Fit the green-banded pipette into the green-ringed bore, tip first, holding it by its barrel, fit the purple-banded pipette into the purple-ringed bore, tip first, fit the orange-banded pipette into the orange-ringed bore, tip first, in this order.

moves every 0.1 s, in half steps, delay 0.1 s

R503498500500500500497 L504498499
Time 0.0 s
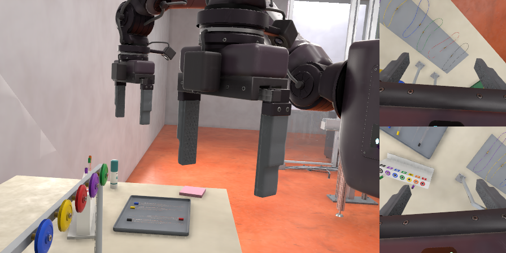C508 R466531445500600500560500420110e533453481 L507529338500600500560500420110e591445336

R498502507500504503500e497500497
R489510514499510506500e502498499
R474520531496516508500e499506508
R458530550494520512497e492522522
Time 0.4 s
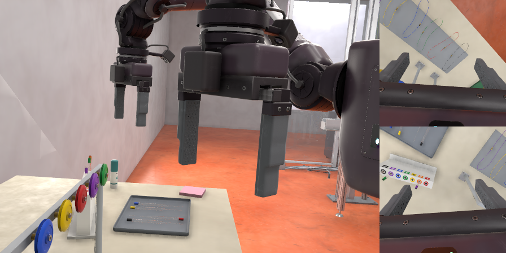C508 R462534449497600499554501416107e534453482 L508529338500600500560500420110e591445336

R447540561494524515500e487536529
R440546569495526517497e483540527 L501500502
R437548572497526515500e479546528
R438548573497526515497e474552529
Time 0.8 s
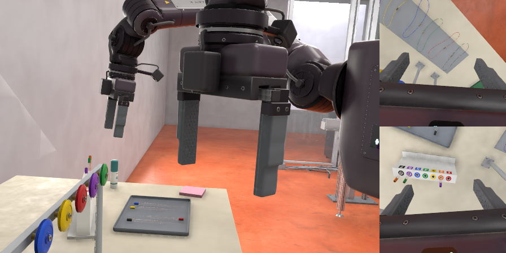C508 R447545466484599497534502406098e531462489 L507529338500600500560500420110e591445336

R442550568495526517500e477550526
R445550563495526517497
R458544550497526515500
R471536534497526515497
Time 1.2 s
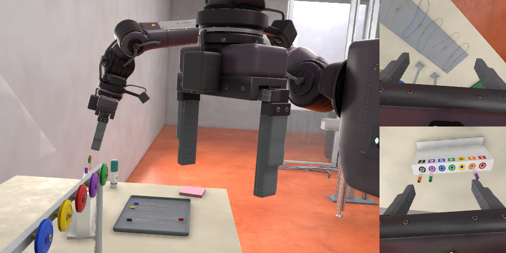C508 R436555478474597497517502401095e527472494 L507529338500600500560500420110e591445336

R484522521496522514500
R493512511496516511497
R498504504498510507500
R501500502500504503497
